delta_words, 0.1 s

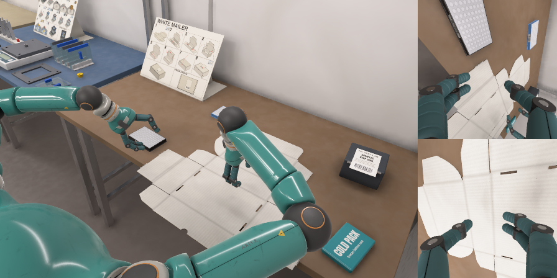R 108 651 692, 19 95 23, -60 30 -74, 52, tips 0 -35 145, 12 35 146, -12 34 146. L -197 631 837, 59 77 24, 70 -64 32, 60, tips 0 39 146, 12 -38 146, -12 -38 146. Base. Camera 1577, 1 60 80, 100 -1 0

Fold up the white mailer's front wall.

R left 30 down 14 away 5 tipnear 7 tipleft 6 close 9t500499500i500500501m500501500 L right 12 up 1 near 32 tipaway 1 cw 9 tipright 5 close 1t500500500i500500500m500500500 B500500500
